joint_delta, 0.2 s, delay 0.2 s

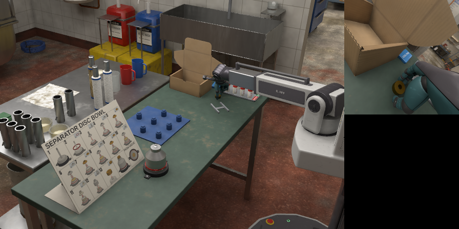R joints 29 81 157 -33 -61 65, 628 -414 16, 0 1 -100, 12 -99 -1, 38, tips 15 21 122, 24 75 123, 6 74 122, -8 32 77, -18 32 69. Torso joints 678. Base. Camera 96 1568 1077, 33 -80 -51, -92 -39 1

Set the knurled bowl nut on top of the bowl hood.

R500500500500500500501t500500500i500497499m500501500r500500500l500501502 B500500500
